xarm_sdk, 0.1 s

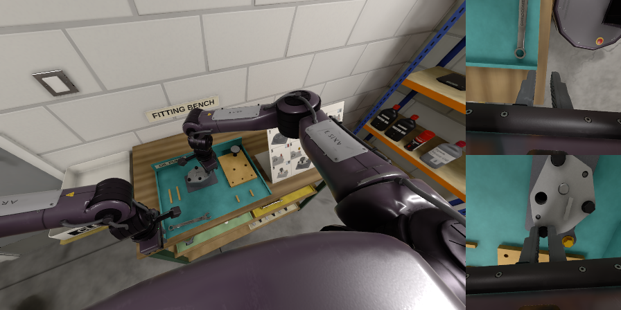R 511 -20 885, 0 0 -100, 94 35 0, 11. L 292 180 898, 0 0 -100, -100 -9 0, 20. Base. Camera 127 -20 1490, 58 -18 -79, -29 -96 0
right.set_servo_cartesian([510.6, -19.9, 884.8, -179.9, -0.1, 110.3])
right.set_gripper_position(88)
left.set_servo_cartesian([291.9, 179.7, 897.6, 180.0, 0.0, -84.9])
left.set_gripper_position(154)
base.move(0.0, 0.0, 0.0)

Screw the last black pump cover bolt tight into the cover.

right.set_servo_cartesian([510.0, -20.7, 881.2, -179.9, -0.1, 86.3])
right.set_gripper_position(4)
left.set_servo_cartesian([292.3, 179.9, 897.5, 180.0, 0.0, -85.0])
